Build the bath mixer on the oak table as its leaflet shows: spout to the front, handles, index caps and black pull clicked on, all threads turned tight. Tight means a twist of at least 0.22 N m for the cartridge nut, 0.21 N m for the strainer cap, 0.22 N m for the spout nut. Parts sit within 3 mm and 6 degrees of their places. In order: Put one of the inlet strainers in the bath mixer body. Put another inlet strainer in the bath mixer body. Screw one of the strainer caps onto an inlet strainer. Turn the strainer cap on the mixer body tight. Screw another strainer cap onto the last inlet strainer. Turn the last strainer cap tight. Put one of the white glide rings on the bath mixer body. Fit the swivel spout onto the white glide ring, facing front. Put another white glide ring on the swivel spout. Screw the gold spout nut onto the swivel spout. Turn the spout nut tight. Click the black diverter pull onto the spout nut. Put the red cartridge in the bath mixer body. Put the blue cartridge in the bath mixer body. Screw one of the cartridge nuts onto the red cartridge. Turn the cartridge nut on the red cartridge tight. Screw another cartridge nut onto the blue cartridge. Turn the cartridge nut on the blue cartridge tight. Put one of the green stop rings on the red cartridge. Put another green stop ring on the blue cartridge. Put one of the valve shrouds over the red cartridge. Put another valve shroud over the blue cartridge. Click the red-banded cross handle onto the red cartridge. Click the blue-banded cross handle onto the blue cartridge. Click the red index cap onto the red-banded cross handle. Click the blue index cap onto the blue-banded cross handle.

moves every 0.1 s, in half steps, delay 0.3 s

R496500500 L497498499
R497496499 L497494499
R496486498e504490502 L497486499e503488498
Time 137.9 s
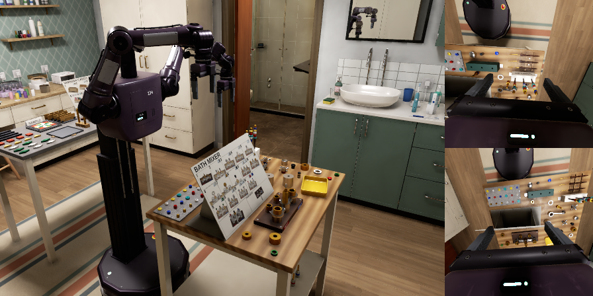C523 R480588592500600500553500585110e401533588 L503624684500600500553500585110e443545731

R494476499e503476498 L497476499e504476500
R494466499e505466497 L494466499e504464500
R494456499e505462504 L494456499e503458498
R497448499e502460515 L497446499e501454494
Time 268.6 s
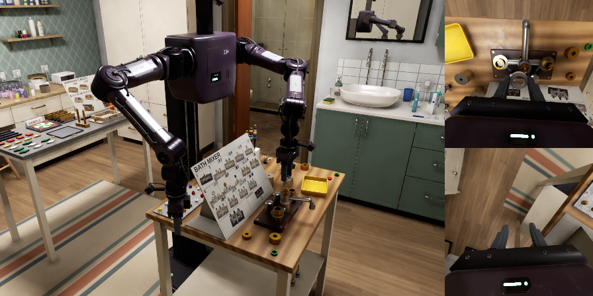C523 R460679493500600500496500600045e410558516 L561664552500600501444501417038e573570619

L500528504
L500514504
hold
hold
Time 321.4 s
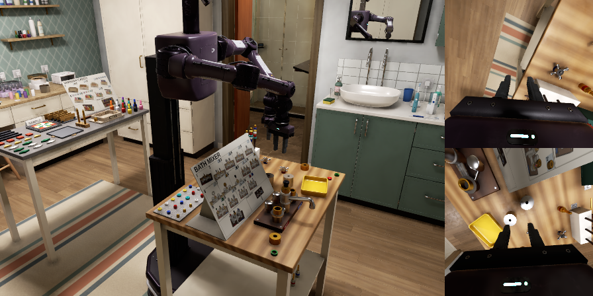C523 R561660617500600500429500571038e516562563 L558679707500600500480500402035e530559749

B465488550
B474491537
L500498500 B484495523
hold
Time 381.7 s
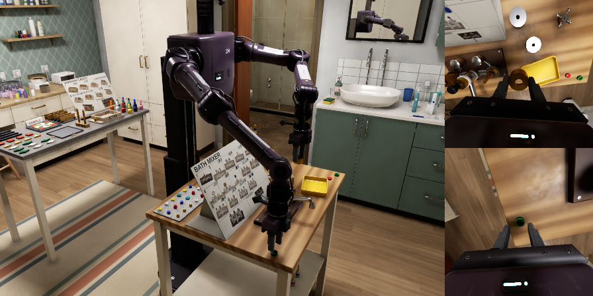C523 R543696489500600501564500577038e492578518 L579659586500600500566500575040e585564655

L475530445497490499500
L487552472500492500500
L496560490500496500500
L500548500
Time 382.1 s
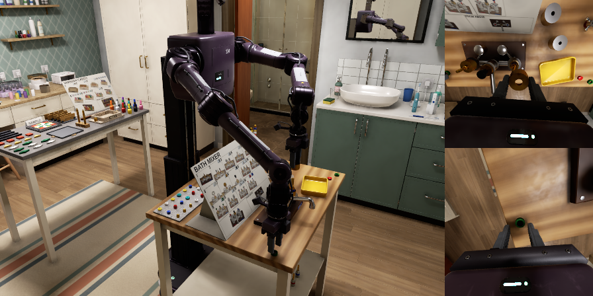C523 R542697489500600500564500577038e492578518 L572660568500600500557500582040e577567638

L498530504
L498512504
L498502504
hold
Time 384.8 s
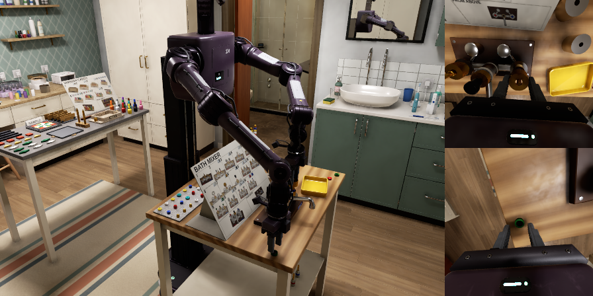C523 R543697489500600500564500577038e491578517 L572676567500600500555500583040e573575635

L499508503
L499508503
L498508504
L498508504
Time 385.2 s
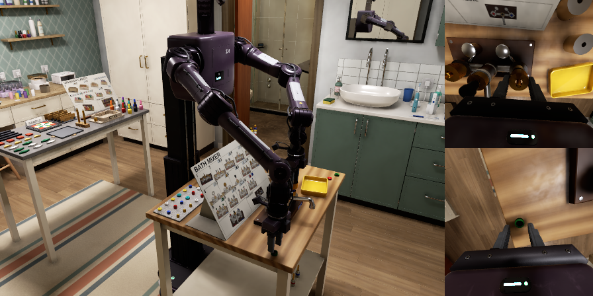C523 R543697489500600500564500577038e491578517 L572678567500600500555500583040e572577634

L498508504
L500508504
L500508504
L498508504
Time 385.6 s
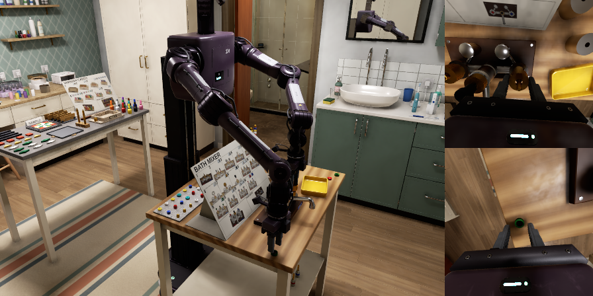C523 R543697489500600500564500577038e491578517 L572681567500600500555500583040e571578634

L498510504
L500508504
hold
hold
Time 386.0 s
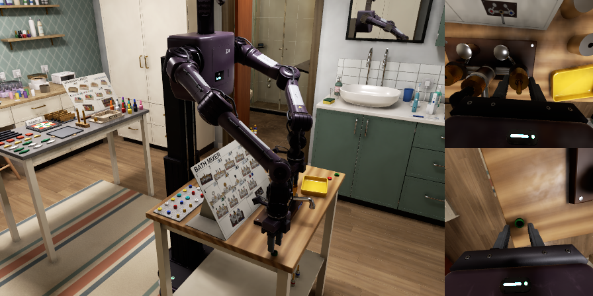C523 R543697489500600500564500577038e491578518 L572683567500600500555500583040e570579633

hold
L502502503
L502502503499502498500
L502502503499518498500e497490488
L502502503500542500500
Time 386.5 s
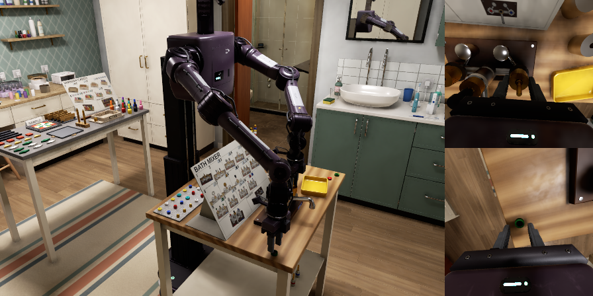C523 R542697489500600500564500577038e492578518 L571683567500600500555500583040e570579633

L502502503500572500500
L502502503499598498500
L502502503499612498500
L502502503499614498500e493470478
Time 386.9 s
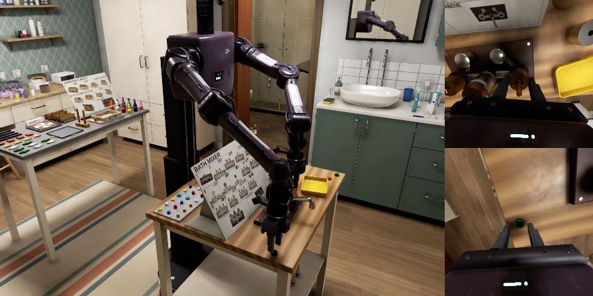C523 R542697489500600500564500577038e492578518 L571683567500600500579500562040e570576631

L502502503499614498500
L502502503499614498500
L502502503501614497500e492498491
L502502503501612497500e493510493
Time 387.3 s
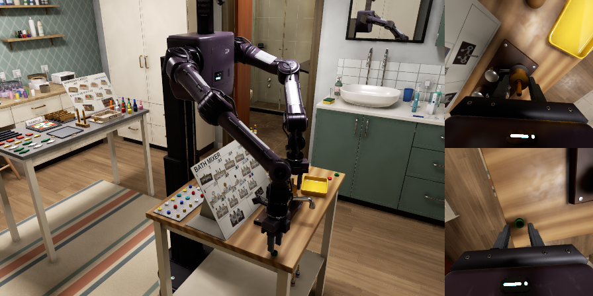C523 R542696489500600500564500577038e492578518 L571683567499600500598500481040e570570628

L502502503499612498500e495504496
L502502503499614498500e495504496
L502502503499614498500e496506493
L502502503499614498500e497508495
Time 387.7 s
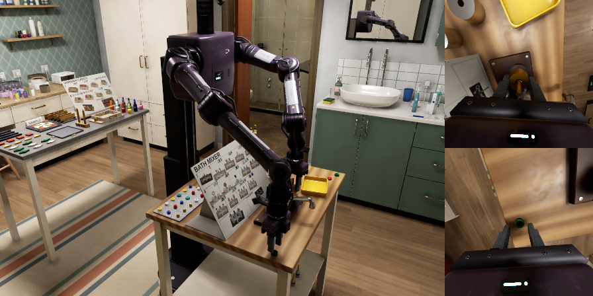C523 R543697489500600500564500577038e492578518 L571683567500600500559500419040e569569627

L502502503499612498500e497506499
L502502503500612500500e494506494
L502502503500614500500e494506494
L502502503498614501500e497504499
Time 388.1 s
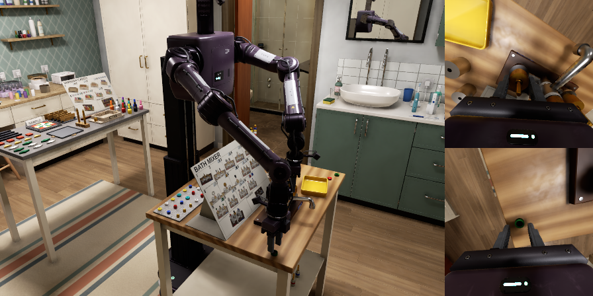C523 R542697489500600500564500577038e492578518 L571683567500600500466500406040e569569627

L502502503500614500500e496506500
L502502503499614498500e496506493
L502502503498612501500e496506498
L502502503500614500500e494508494
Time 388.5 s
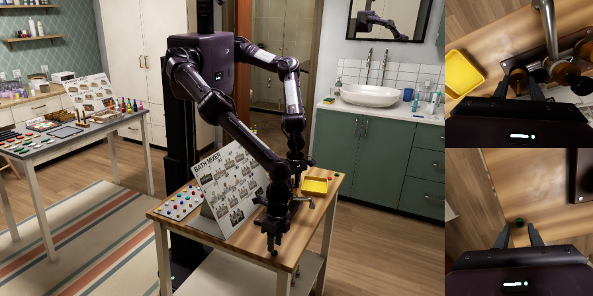C523 R542697489500600500564500577038e492578518 L571683567500600500406500466040e569569627

L502502503499614498500e496504493
L502502503500608500512e494504494
L502502503500584500500e494508494
L502502503499552498500e497510499
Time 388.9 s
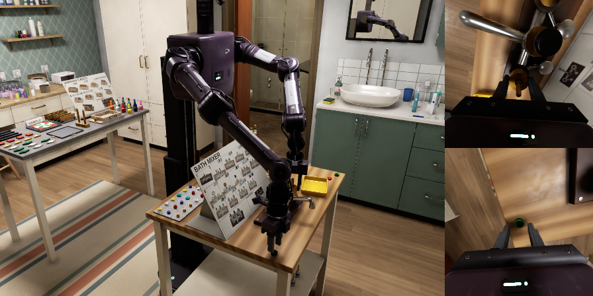C523 R542697489500600500564500577038e492578518 L571683567500600500413500549040e569568627

L499502503500510500500
L497498502498468501500
L498498504500428500500
L499498506500400500500
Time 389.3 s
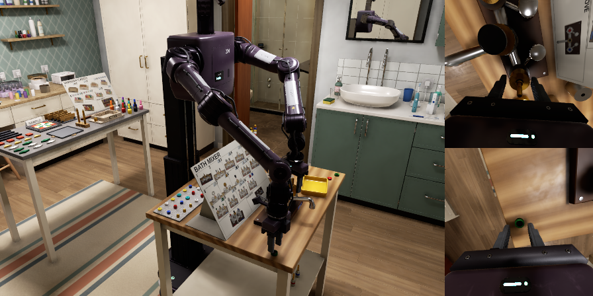C523 R543697489500600500564500577038e491578517 L572684567500600500438500579052e569570627

L498498504500390500500
L500498504500386500500
L498498504500386500500
L498498504500386500500
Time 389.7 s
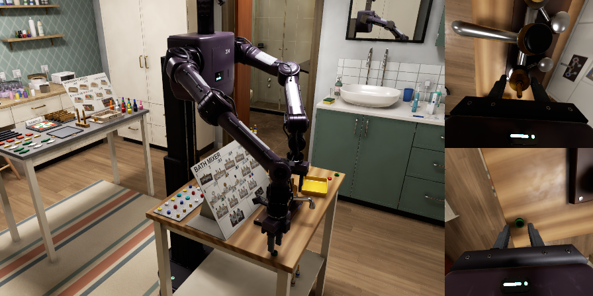C523 R543696489500600500564500577038e491578517 L572684567500600500402500522052e570575631

L498500504500388500500
L498500504500388500500
L500498504500386500500
L500498504499386498500
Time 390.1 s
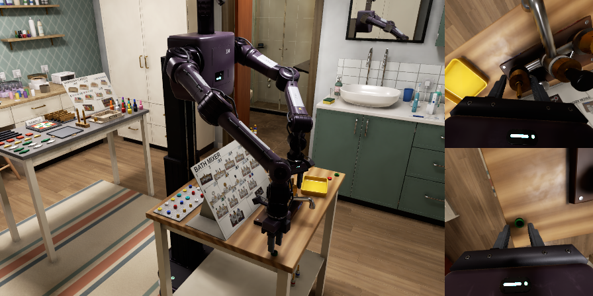C523 R543697489500600500564500577038e491578517 L572684567500600500421500439052e569582634

L498498504500386500500e488518500
L497498502500388500500
L498498501500388500500
L498498504500386500500
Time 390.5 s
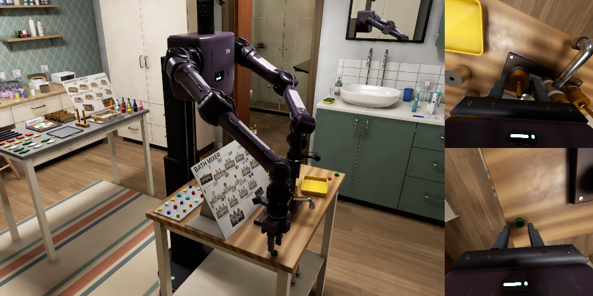C523 R543697489500600500564500577038e491578517 L572684567500600500486500401052e568586636

L499498506500386500500
L499500506500388500500
L499500503500388500500
L498498501500386500500
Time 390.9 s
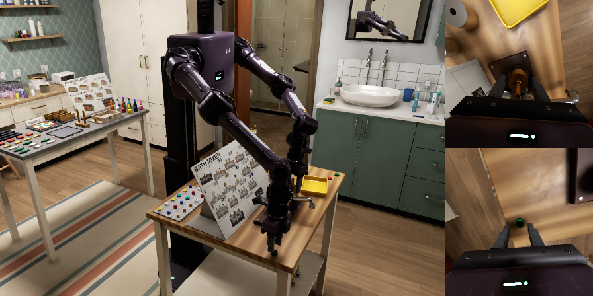C523 R543697489500600500564500577038e491578518 L572684567500600500567500426052e566591637

L498498504500386500500
L498498504500388500500
L499498503500388500500
L499498503499392498483
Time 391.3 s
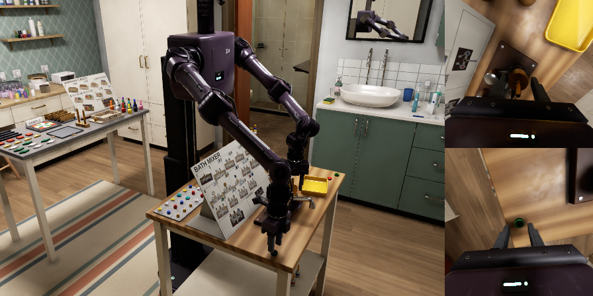C523 R543697489500600500564500577038e491578518 L572684567500600500599500514052e562597639

L499498506499416498500
L498498504498444501500
L499498503500472500500
L499498503500492500500
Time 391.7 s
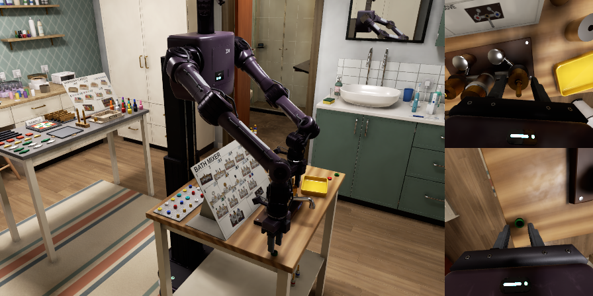C523 R543697489500600500564500577038e491578518 L572684567500600500561500580052e559602641

hold
hold
L500498504500500500494
hold
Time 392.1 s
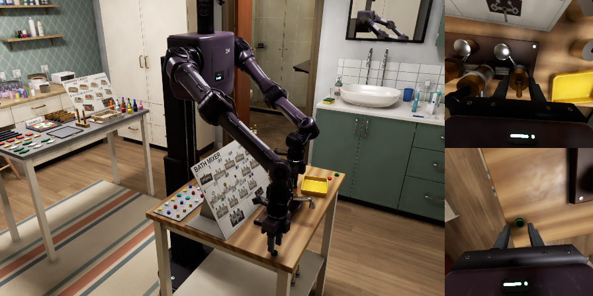C523 R542697489500600500564500577038e491578518 L572684567500600500550500587040e558603641

hold
L500498504500520500500
L500498504500544500500
L500498504500574500500
L500498504499602498500
L500498504499614498500
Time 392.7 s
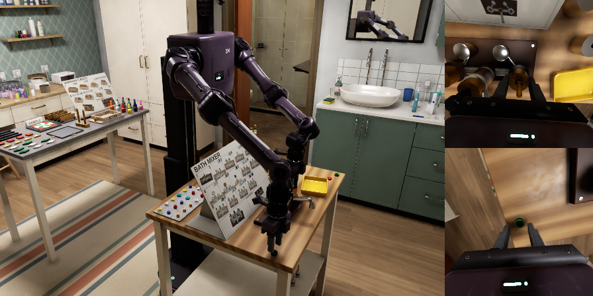C523 R543697489500600500564500577038e492578518 L572684567500600500563500578040e559602640

L500498504500614500500
L500498504500614500500
L501498506500614500500
L503498505500616500500
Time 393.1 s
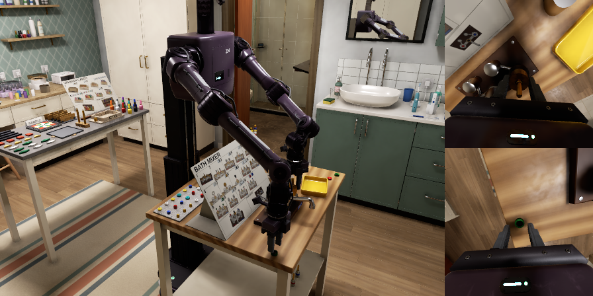C523 R543697489500600500564500577038e492578518 L571684567500600500600500507040e562598640

L503498505499614498500
L503498505499614498500
L503498505501614497500
L503498505499616498500
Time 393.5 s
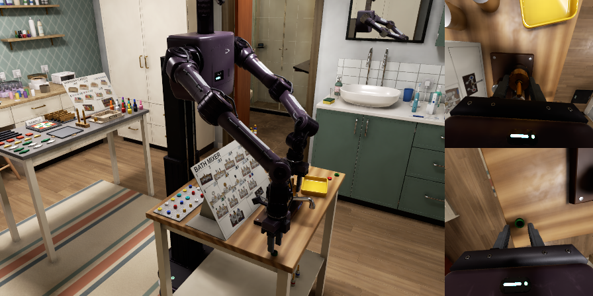C523 R542697489500600500564500577038e492578518 L571684567499600500569500428040e565593638

L505498504499616498500
L504498502499614498500
L504498502499614498500
L504498502499614498500
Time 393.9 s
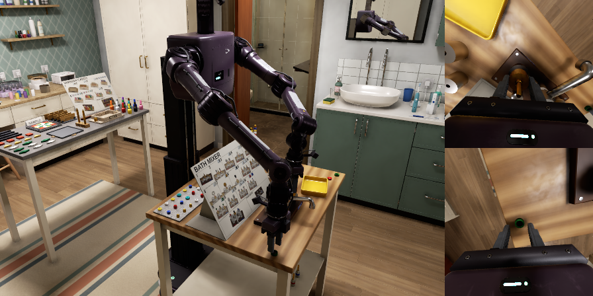C523 R542697489500600500564500577038e492578518 L571684567499600500489500401040e567588636

L504498502499616498500e505466482
L504498502497616499500
L503498501497614499500
L503498501497614499500
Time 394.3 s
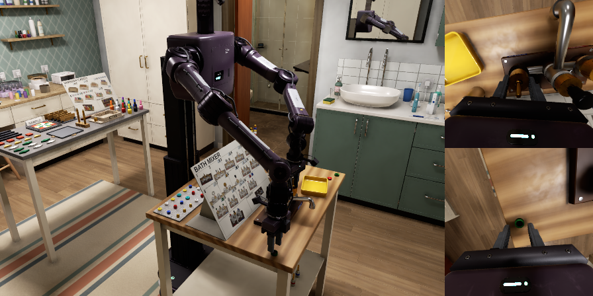C523 R542697489500600500564500577038e492578518 L571684567500600501417500444040e569582633

L503498501497616499500
L501498502499616498500
L501498502499610498513
L501498502500586500500
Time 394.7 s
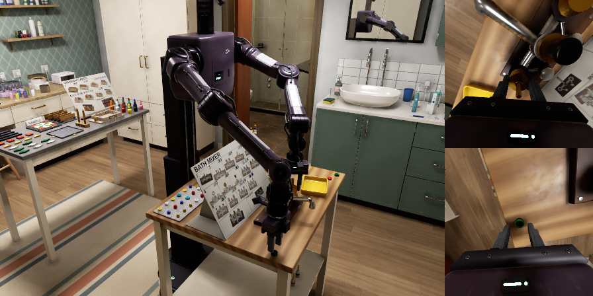C523 R543696489500600500564500577038e491578518 L571684567500600500404500529040e570575630

L501498502500552500500
L501496502499508498500
L499498503500468500500
L496500505500428500500
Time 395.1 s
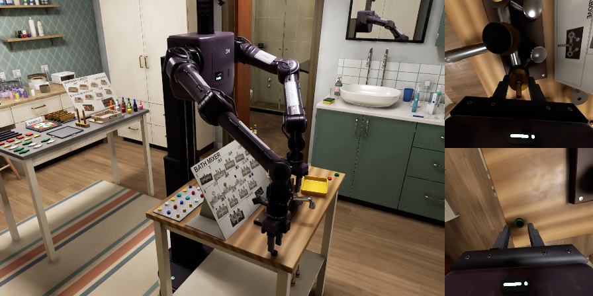C523 R542697489500600500564500577038e491578518 L572684567500600500438500578040e569571628

L498498504500400500500
L499498506500388500500
L499498506500386500500
L498498504500388500500
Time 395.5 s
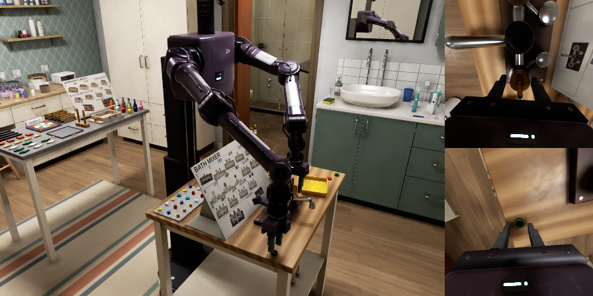C523 R543697489500600500564500577038e491578517 L572684567500600500414500552053e570572629

L499498503500388500500
L499500503499386498500
L498500504499386498500
L498498504500386500500
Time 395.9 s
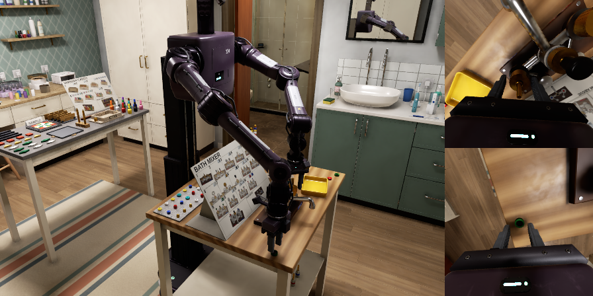C523 R543697489500600500564500577038e491578517 L572684567500600500405500468053e570579632

L499498506500388500500
L499498506500388500500
L499498503498386501500
L499498503500386500500
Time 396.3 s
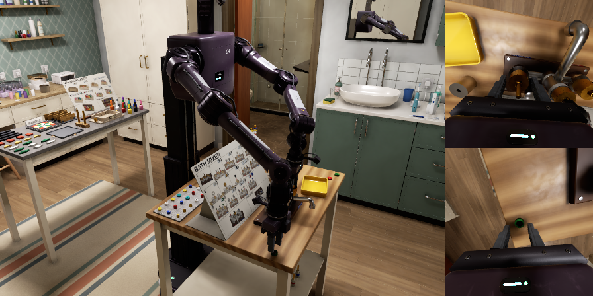C523 R543697489500600500564500577038e491578517 L572684567500600500475500403053e568587636

L498498504500388500500
L497498502500388500500
L499500503500386500500
L498498504500386500500
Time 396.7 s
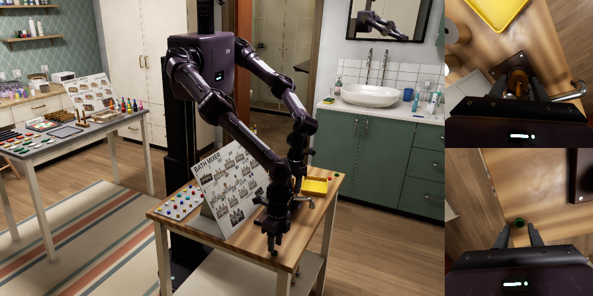C523 R543697489500600500564500577038e491578517 L572684567500600500558500418053e566592638

L498498504500386500500
L498498504500386500500
L498498504500386500500
L499498503499386498500
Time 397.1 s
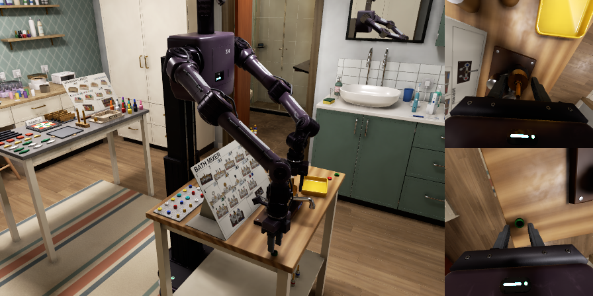C523 R543697489500600500564500577038e491578517 L572684567500600500600500492053e563597639

L499498503500392500482
L498498504500416500500e491506496
L498500504500446500500
L499498503500474500500
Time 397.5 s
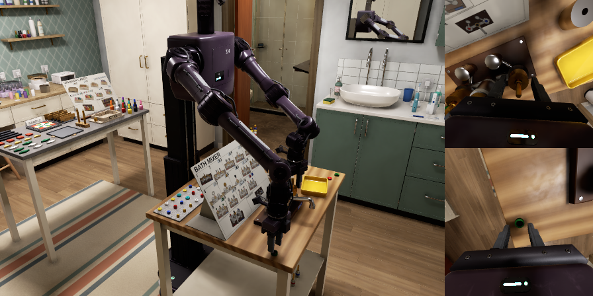C523 R543697489500600500564500577038e491578517 L572684567500600500571500571053e559602641

L499498503500492500500
hold
hold
hold
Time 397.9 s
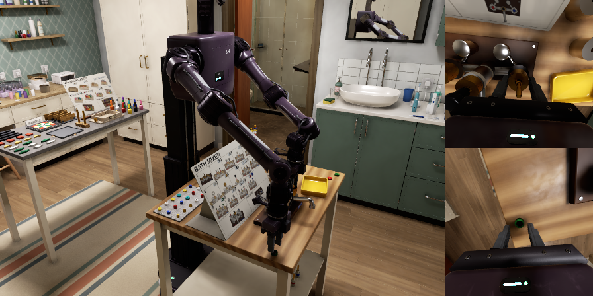C523 R543697489500600500564500577038e491578517 L572684567500600500550500586040e558603640

L500498504499500498494
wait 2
L500498504500520500500
L500498504500544500500
L500498504500574500500
L500498504500600500500
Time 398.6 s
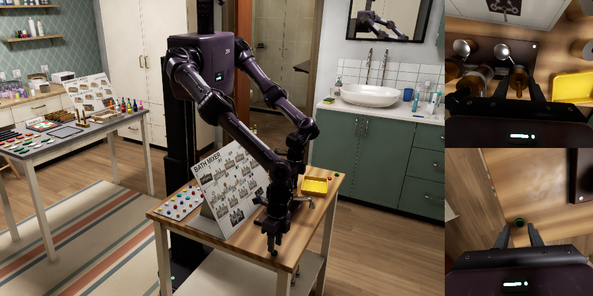C523 R543697489500600500564500577038e491578517 L572684567500600500552500585040e558603641

L500498504500612500500
L500498504500614500500
L501498506500614500500
L501498506500616500500
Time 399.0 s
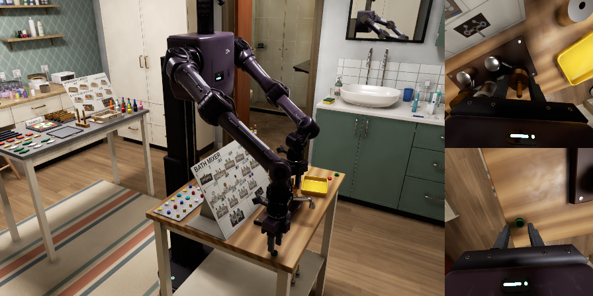C523 R543697489500600500564500577038e491578517 L571684567500600500596500528040e561599639

L501498506500614500500
L503498505500614500500
L503498505500614500500
L503498505500614500500
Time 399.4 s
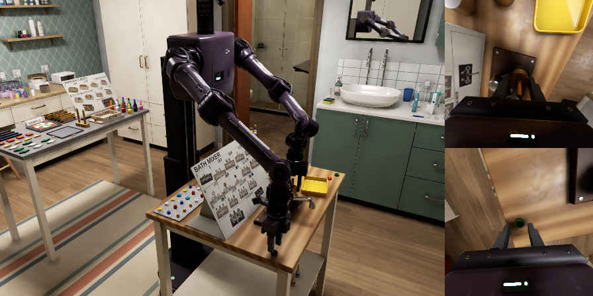C523 R542697489500600500564500577038e491578518 L571684567500600500583500445040e564594638

L503498505500614500500
L505498504499616498500
L505498504499616498500e507468481
L504498502499614498500
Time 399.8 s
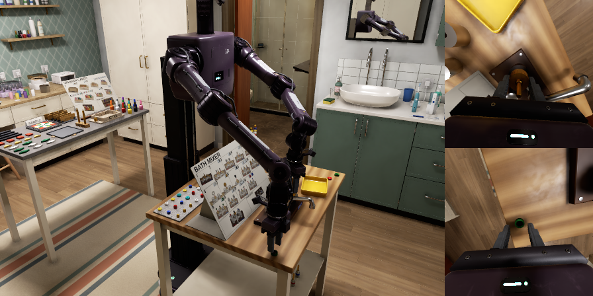C523 R542697489500600500564500577038e491578518 L571685567500600500511500401040e567590637

L504498502499612498500
L504498502499614498500
L504498502499614498500
L503498501499614498500
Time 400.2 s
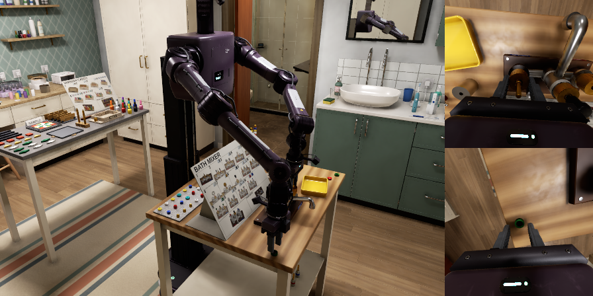C523 R542697489500600500564500577038e492578518 L571685567499600500439500421040e568585635

L503498501499616498500
L503498501497614499500
L503498501497614499500
L501498502499610498513
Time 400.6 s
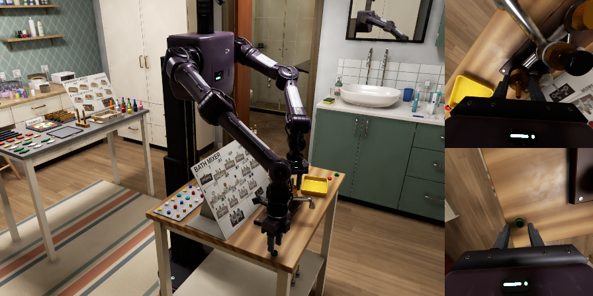C523 R543697489500600500564500577038e492578518 L571685567500600501400500507040e569577631

L501498502500586500500
L501498502500554500500
L501498502499508498500
L499498503499466498500
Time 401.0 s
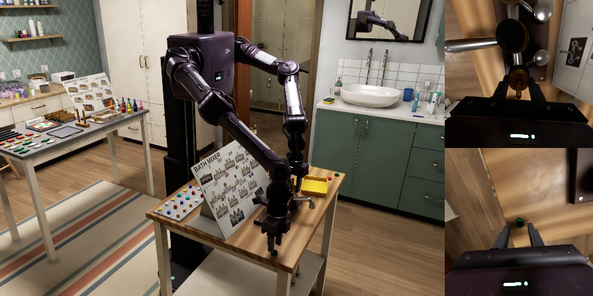C523 R543697489500600500564500577038e492578518 L572685567500600500434500575040e569571628

L496498505500428500500
L498498504498400501500
L498498504498388501500
L499498506500386500500
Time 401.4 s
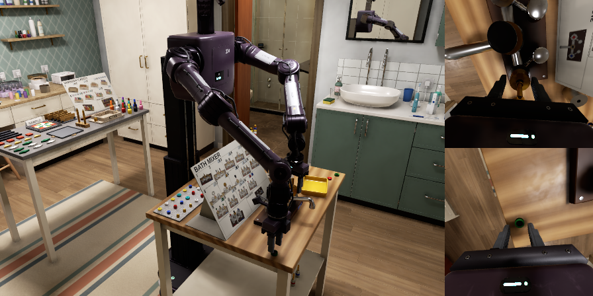C523 R543697489500600500564500577038e491578518 L572685567500600500420500560053e570572629

L498498504500388500500
L499500503500388500500
L498500504500388500500
L498498504500386500500
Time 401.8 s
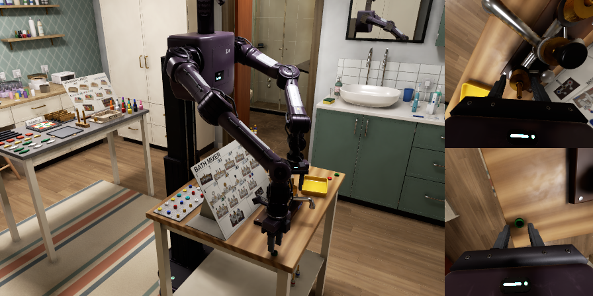C523 R543697489500600500564500577038e491578518 L572684567500600500402500478053e570579633

L498498504500386500500
L500498504500386500500
L500498504500386500500
L498498504500388500500
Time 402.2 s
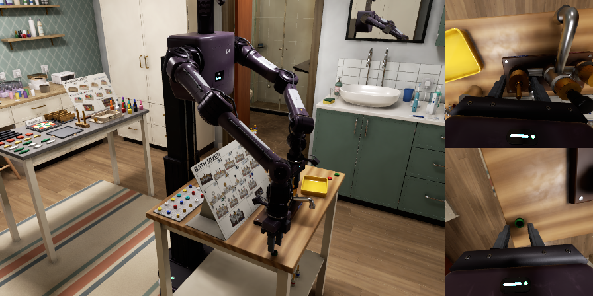C523 R543697489500600500564500577038e491578518 L572685567500600500454500411053e568586635

L498498504500388500500
L499498503499386498500
L498500504500386500500
L497498502498388501500
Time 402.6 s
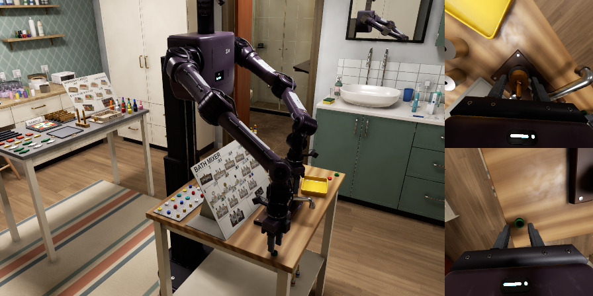C523 R543697489500600500564500577038e491578518 L572684567500600500539500408053e566591637

L497498502500388500500
L499498503500386500500
L498498504500386500500e487514499
L499498506500388500500
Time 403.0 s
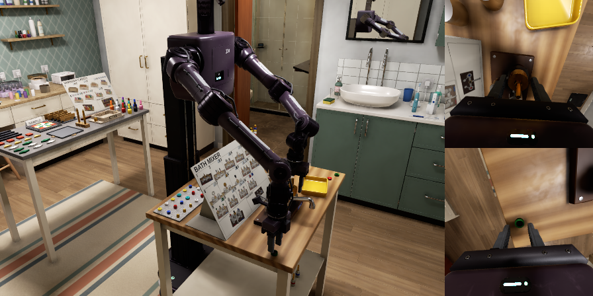C523 R543697489500600500564500577038e491578518 L572685567500600500596500471053e563596639

L499498503500388500500
L498500504500392500478
L498498504499416498500
L499496503499448498500
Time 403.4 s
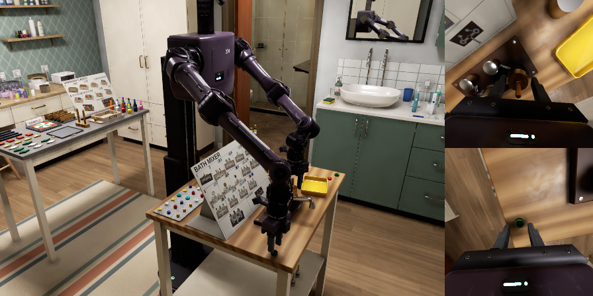C523 R543697489500600500564500577038e491578517 L572685567500600500584500555053e560601640

L499498503500492500500
L499498503500534500500
L500498504500572500500
L500498504500600500500
